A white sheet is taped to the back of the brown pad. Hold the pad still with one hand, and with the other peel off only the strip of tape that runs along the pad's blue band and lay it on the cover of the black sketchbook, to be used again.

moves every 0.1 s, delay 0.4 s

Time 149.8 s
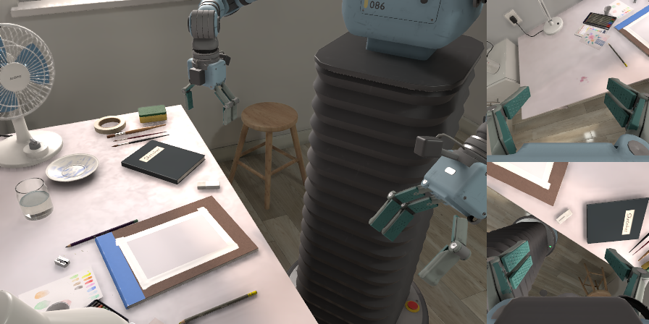C532 R479622502500600500417500555120e487562562 L554597356439573470489530595120e617586417

hold
R500500500500499501500 L499500501
R500500500500498502497 L498501503501501500497
R500500500500496503500 L496501506501503501500
R499500499500494505491 L494501510502505502491
R498499496499492507500 L491502513503506502500
R495499491499490509484 L488503516504507502484
R492500486499487511500 L485504519504508503500
R489500481499485512477 L483504522505510503477
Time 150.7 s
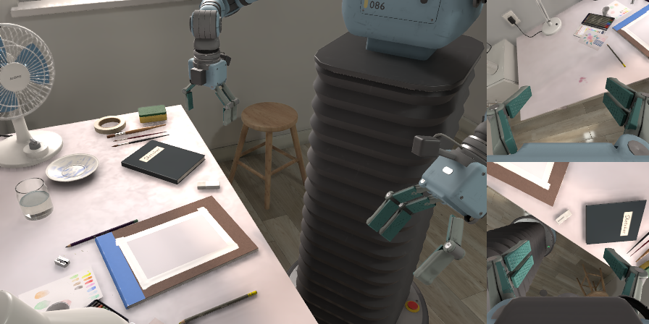C532 R479622502498600500415498553117e487563562 L553598357438573471491529595117e616586417

R487500476499484513500 L482505524505511503500
R484500471499483515473 L481505526506512504473
R482500467499483516500 L479506529507513504500
R481499464499482517472 L478505530507513504472
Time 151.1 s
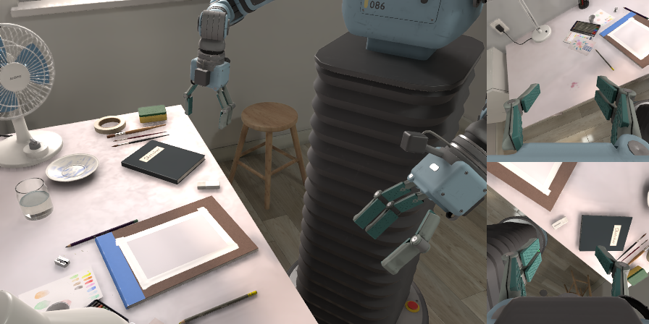C532 R477622499486599497409488540095e491571560 L548599363433572481499525597095e615587418

R480499461499481518500 L477505531506513505500
R478498459498480518473 L477506531507514505474
R477498457498480518500 L476506533507514505500
R476497455498480518478 L476506534507514504479
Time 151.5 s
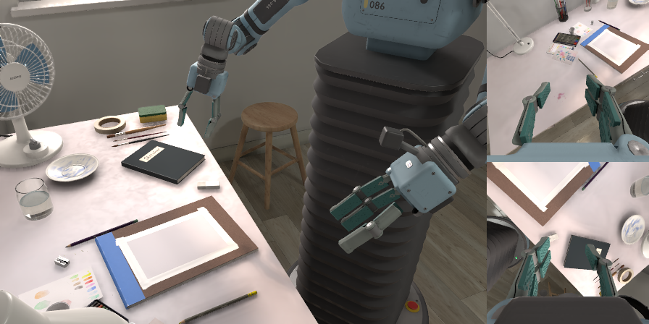C532 R470622488469595491406471519060e500588548 L540601374428570498514518597060e611588420

R477496455498481517500 L477506533507514504500
R476495455498481517489 L477506532507514504488
R476494454498482516500 L476505532506513504500
R478494456498483515495 L477505531505512504494
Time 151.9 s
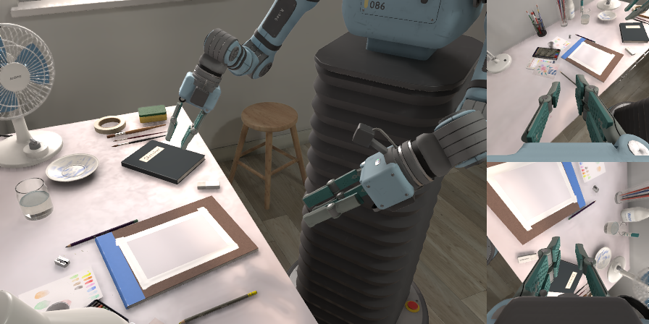C532 R462621471452585478414450494025e509598534 L531603386425564518531510594027e605587423

R478493456497484514500 L478505530505511504500
R479494458497486513500 L480505528505510503500
R480493461498488511500 L481505527505509503500
R482494464499490509500 L482504525504507502500
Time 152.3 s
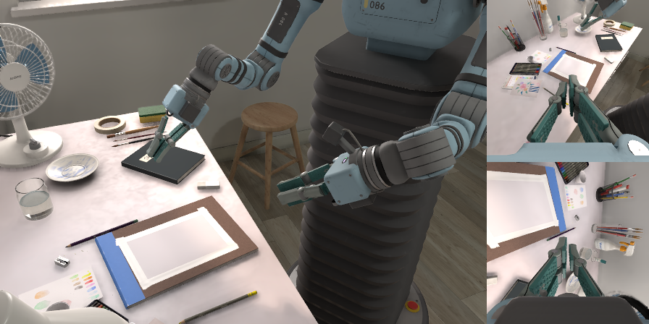C532 R452620453442573464430433475004e512600523 L521606400427557537548504588004e598585426

R484494467499492506500 L484504522503506502500
R485495470499494505500 L486504519502505501500
R487495475 L488503516501503501500
R490496479 L490502513
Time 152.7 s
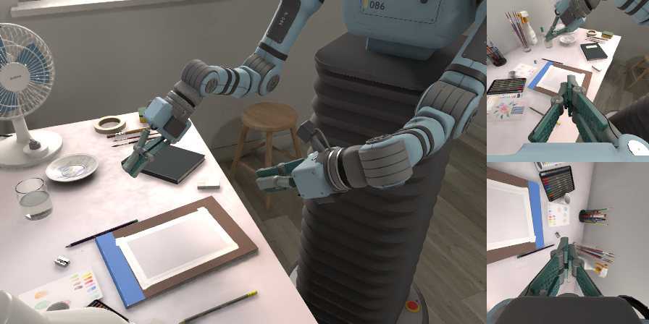C532 R443618435439562451449422464000e511598512 L512608412431551552561501580000e591581427

R493497485 L493502510
R495498490 L496501507500500500500
hold
R499499498 L499500501
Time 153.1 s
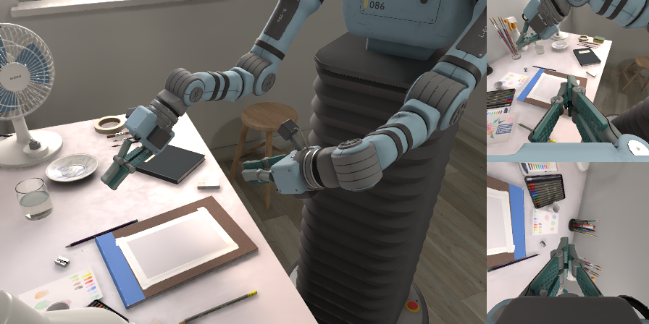C532 R437616423440558445457419461000e508594501 L506610420434547558566500575000e586577428

hold
hold
hold
R501502500 L501501500
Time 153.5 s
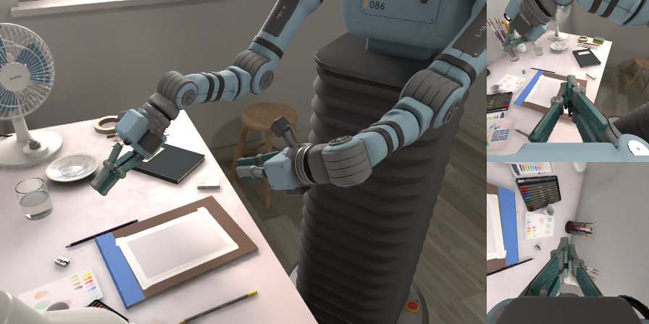C532 R434615418439558445458418461000e507591496 L503611423434547559566500575000e585577430

R501506500e500506501 L501506500e500506500
R500512500e500513501 L500512500e500513500
R500518501e499520501 L500518500e500520500
R500523500e500523501 L499523500e500522500
R500527500e500524501 L500527500e500522499
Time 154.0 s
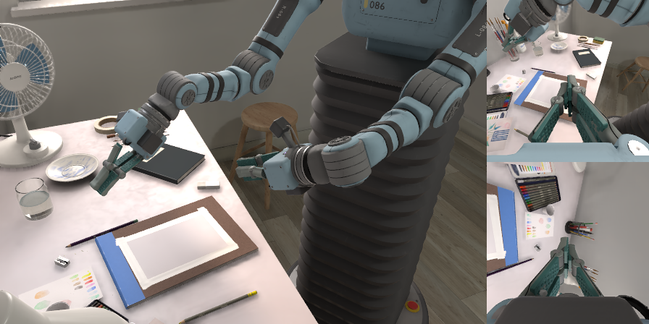C532 R434615418439558445457418461000e507591496 L503611423434547559566500575000e585577430

R500526500e500523501 L500526500e500521499
R500524500e500523501 L501524500e500522499
R500521500e500522500 L500521500e500522500
R500520500e500522500 L500521500e500522500
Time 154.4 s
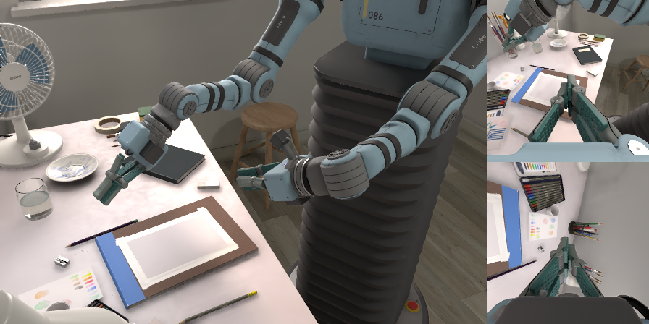C532 R435622418440558445457418461000e507597496 L503618423434547559566500575000e585583430

R500522500e500523501 L500522500e500522500
R500521500e500522501 L500521500e500522500
R500521500e500522501 L500521500e500522500
R501521500e500522501 L500522500e500522500
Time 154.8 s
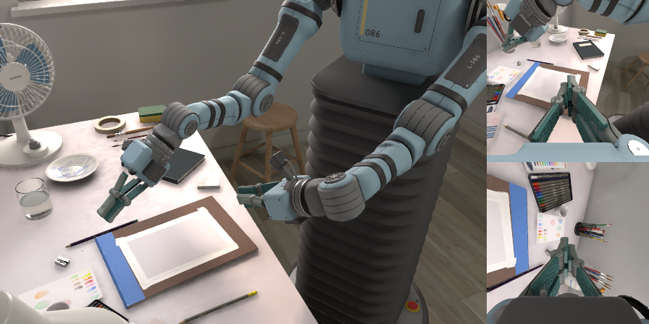C532 R434633418439558445457418461000e507607496 L503628423434547559566500575000e585592430

R501521500e500522501 L501521500e500522500
R500520500e500521501 L501520500e500521500
R500520500e499521501 L500520500e500521500
R500520500e499522501 L500521500e500522500
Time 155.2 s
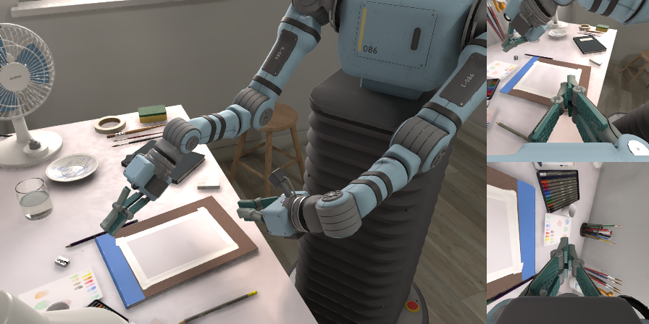C532 R434642418439558445458418461000e507616496 L503637423434547559566500575000e585601430

R500522500e500523501 L500522500e500523500
R500523500e500523501 L500522500e500523500
R500520500e500522501 L500520500e500522500
R500517500e499522501 L500517500e500523501
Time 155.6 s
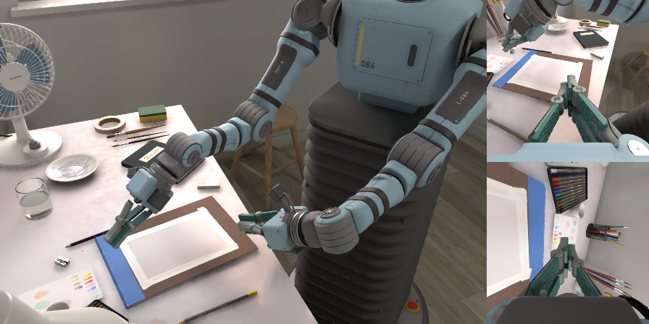C532 R434650418439558445458418461000e507624496 L503646423434547559566500575000e585610430

R500511500e499516500 L500511500e500518501
hold
hold
L501500501
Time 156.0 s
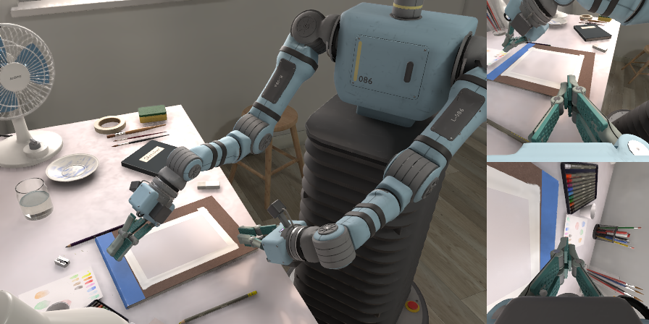C532 R434659418439558445457418461000e507634496 L503655423434547559566500575000e585619430

hold
hold
R501502500
R501504500
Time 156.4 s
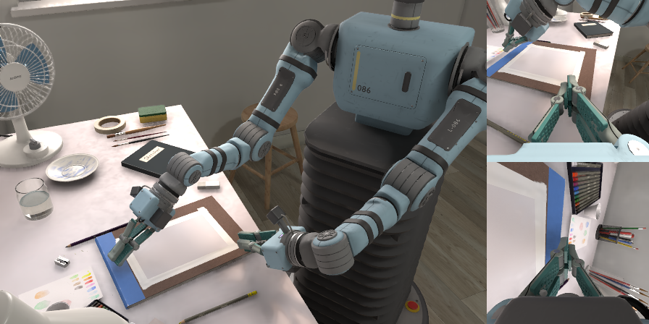C532 R434662418439558445458418461000e506638496 L503657423434547558566500575000e585624430

R501506500
R500508500
R500509500
R500508500499499500500
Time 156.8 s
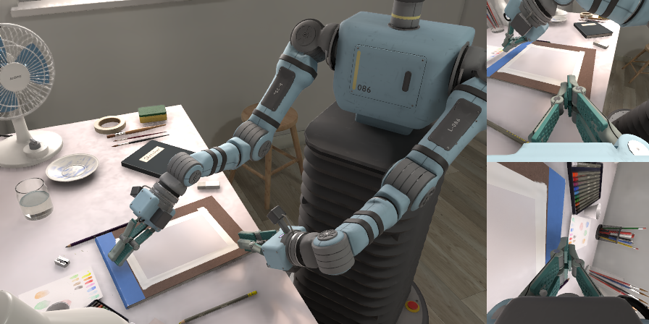C532 R434662418439558445457418461000e507638496 L503658423434547558566500575000e585624430

R500506500
R500504501500500500500
R501504501
hold
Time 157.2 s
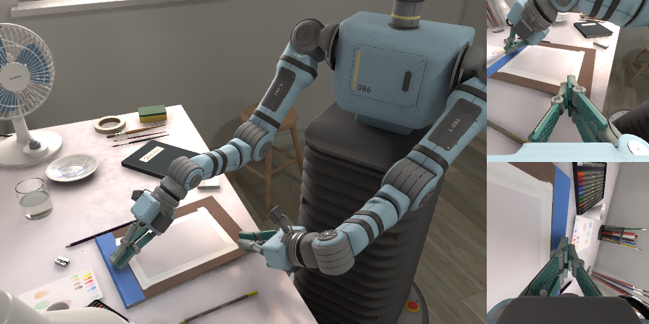C532 R435665418440558445457418461000e507638496 L503658423434547558566500575000e585624430

hold
R502504501
R505504502
R510504504
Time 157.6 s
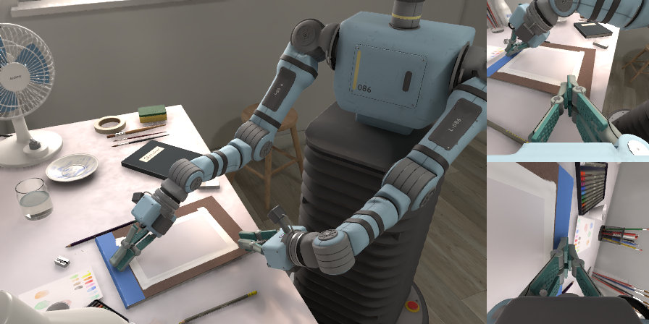C532 R435666418439557444458418462000e507638497 L503657423434547558566500575000e585624430

R513504506
R517504507501500498500
R520504508502500498500
R524504509
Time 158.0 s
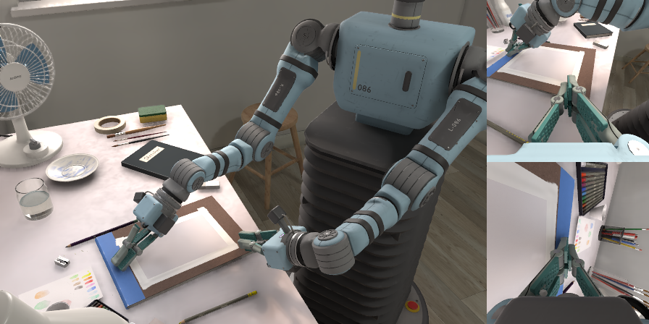C532 R436666419439556444458417462000e508639497 L503657423434547559566500575000e585624430

R527504511502499497500
R528504511
R528504512
R527504511502500498500
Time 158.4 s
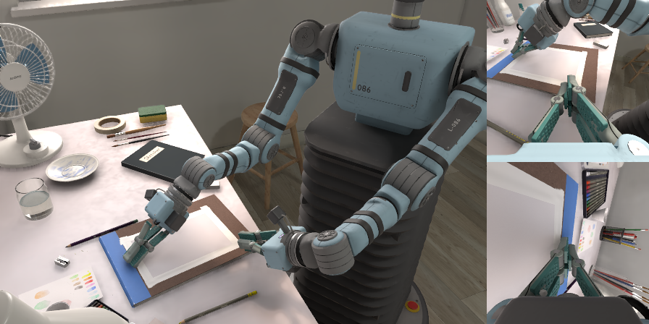C532 R442666421439557445458418462000e512643500 L503658423434547559566500575000e585624430

R526504511502500497500
R526504511
R524504510502499497500
R521504508 L500500500
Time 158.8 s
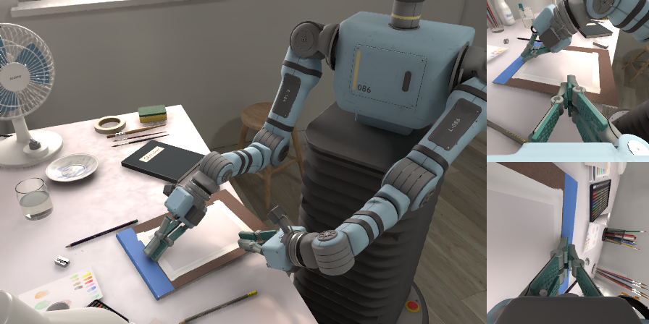C532 R452666426440558445458418461000e519648505 L503658423434547559566500575000e585624430

R518504507502500497500
R513504505
R510504504
hold
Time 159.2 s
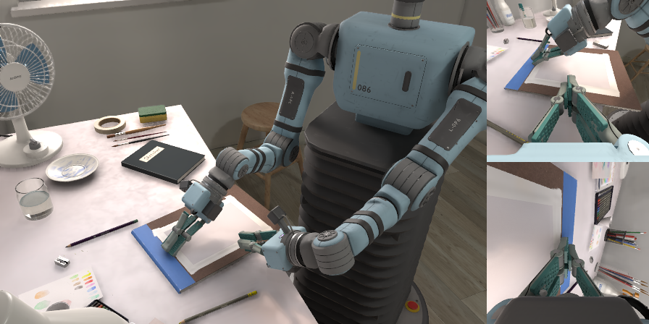C532 R462666430441559445456419460000e526651509 L503658423434547559566500575000e585624430

hold
hold
hold
hold
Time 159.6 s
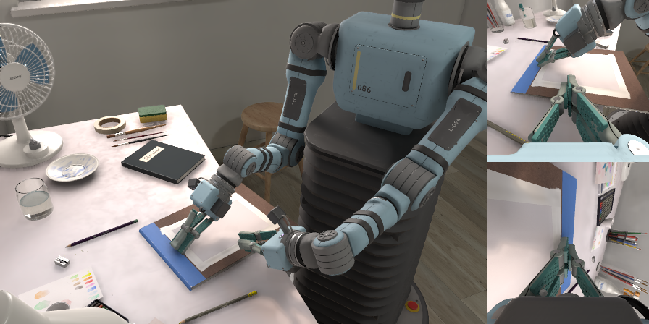C532 R466666431441560446456420460000e530652510 L503658423434547559566500575000e585624430

hold
R503504502
R504504503
R506504504
R509505505
R512505507
R513506508
R513506507
R511506506
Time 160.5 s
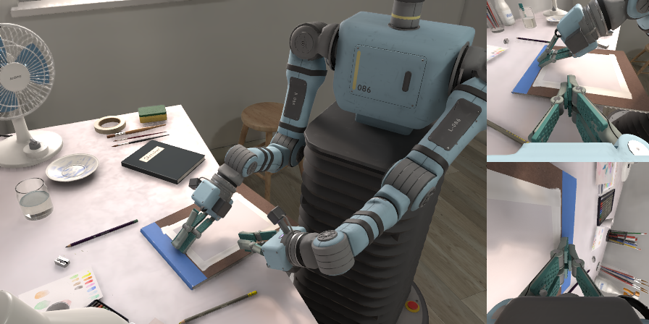C532 R466666432441560446456420460000e531652510 L503658423434547559566500575000e585624430

R509506505
R507504504 L500501500
R505501503 L499503500
R503495502503500497500 L499505501
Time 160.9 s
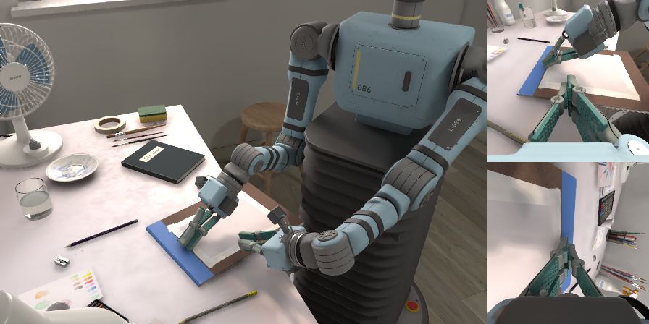C532 R470666434441559446456420460000e535653512 L503658423434547559566500575000e585624430

R501489501503500496500 L499506501500499500500
R499486501504500494500 L498508501
R497488501506501492500 L498509501500499500500
R496492501508501490500 L497509501500498500500
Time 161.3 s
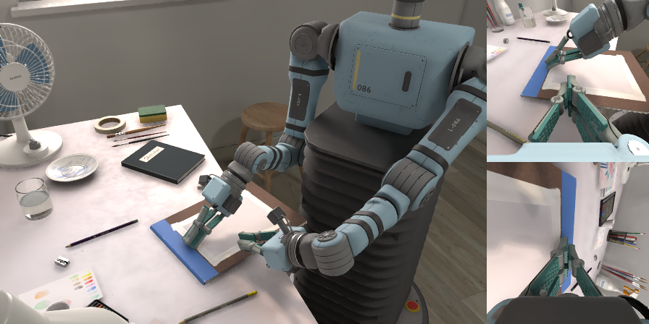C532 R472666435441560446456420459000e537653513 L503658423434547559566500575000e585624430

R495496501510501489500 L497509500
R495499501511501487500 L497509500
R495500501512501486513 L498507500500499500500
R494501501513501485500 L499508501
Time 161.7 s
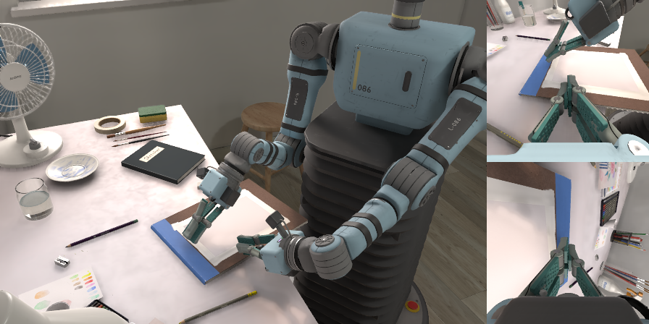C532 R472662435446568450450426455000e532652508 L502661423433547558566500575000e584623430

R493502501514501484530 L499509501499499499500
R493502501514501484500
R493502502513501484525
R493504501513501484500
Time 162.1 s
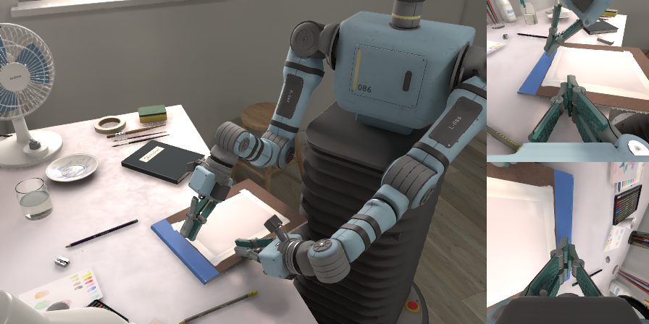C532 R470661436458582462438443446000e521646500 L501664423432546557564500577000e584622429

R493505501512501485527
R494505501511501487500
R495505501510501488513
R495505500509501490500
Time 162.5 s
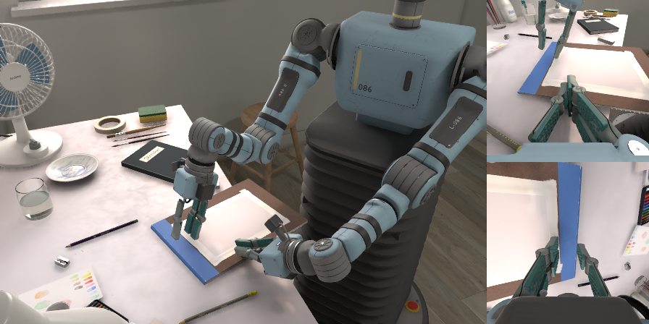C532 R468661437477595480427469438038e510637491 L501664424432546556564501577000e584622429

R495505500507501492500
R496504500505500494500
R497503500503500496500
hold
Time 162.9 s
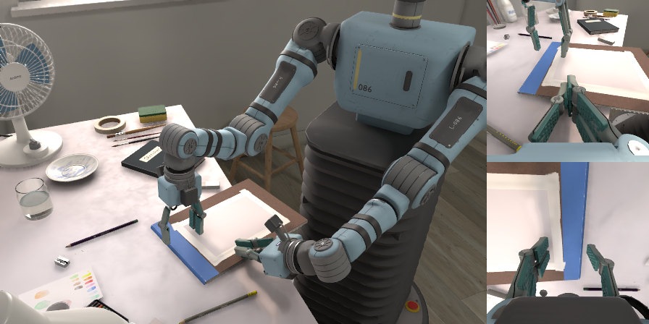C532 R466663438497600496423495436071e502626484 L501664424432546557564501577000e584622429

hold
hold
hold
hold
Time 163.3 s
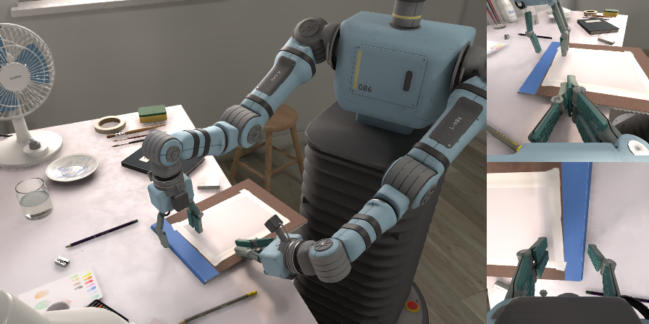C532 R465664438506600505423508437071e499618480 L501664424432546557564500577000e584622429

R498503498
R497503498
R497503498
hold
R498502499
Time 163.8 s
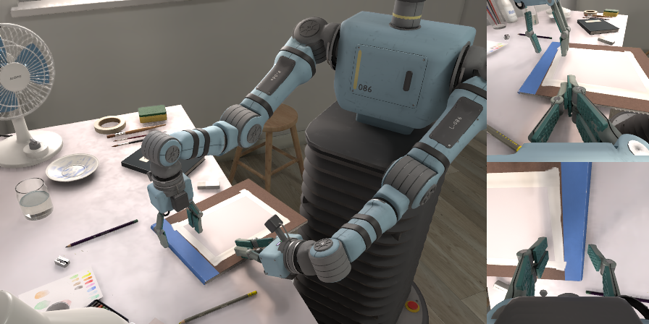C532 R465664438506600504423508437071e499618480 L501664424432546557564501577000e584622429

hold
hold
R498503499
R498504499
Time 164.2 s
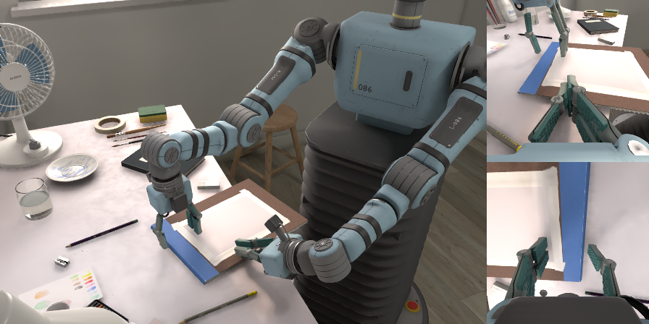C532 R464664438506600504423508437071e499618480 L501664424432546557564500577000e584622429

R498506499
R499507499500499500500
R499508499
R498507499500499500500
R498506500
R498507500
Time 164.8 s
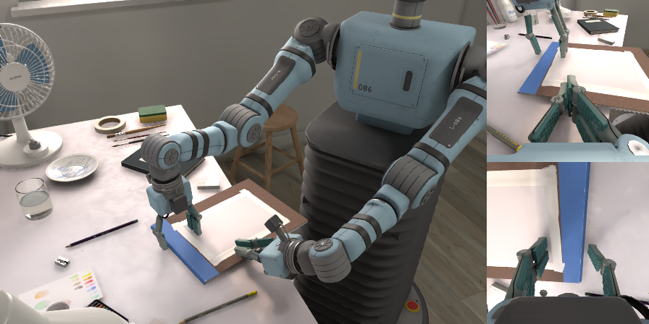C532 R464666438506600504423508437071e499618480 L501664424432546557564500577000e584622429

hold
hold
hold
hold
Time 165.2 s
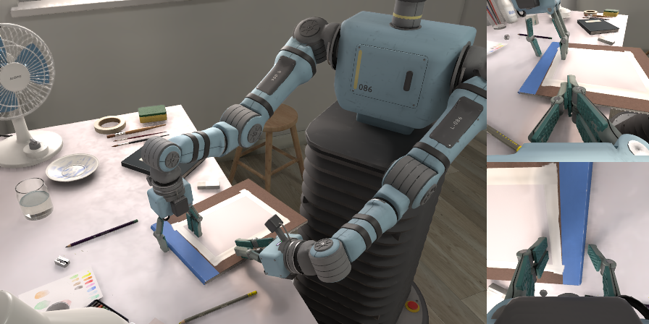C532 R465667438506600505424508436071e499618480 L501664424431546556564501577000e584622429

R497506498
hold
R496506498
hold
R496506498
hold
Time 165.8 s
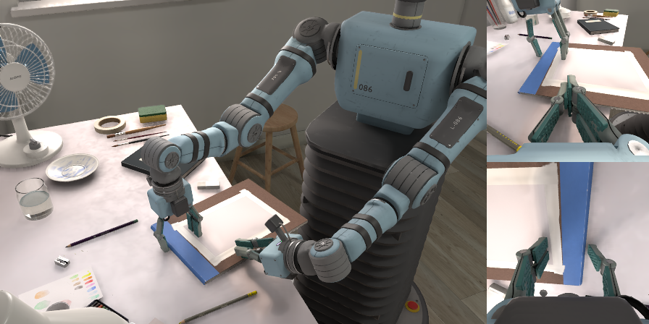C532 R465667438507600505423508436071e499618479 L501664424431546556564501577000e584622429

R496506498
R496506497
R495506497
hold
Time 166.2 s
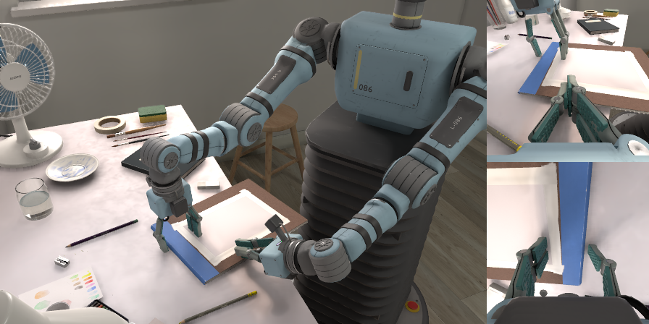C532 R464667437507600505423509436072e499617479 L501664424431546556564501577000e584622429

R495506497
hold
R495506496
R494506496
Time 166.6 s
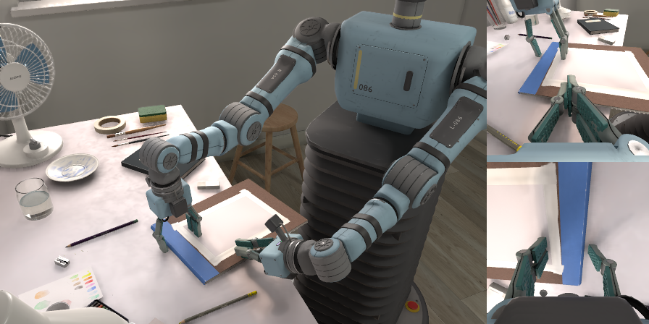C532 R464667437507600506424509436072e499616479 L501664424431546556564501577000e584622429

hold
hold
R495506496
R494506496
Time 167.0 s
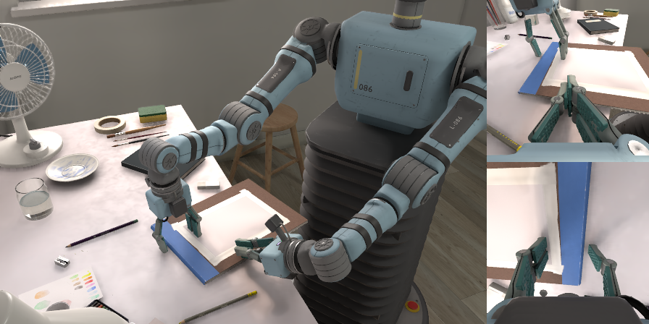C532 R464667437507600506424509436072e498616479 L501664424431546556564501577000e584622429

hold
hold
hold
R495506496
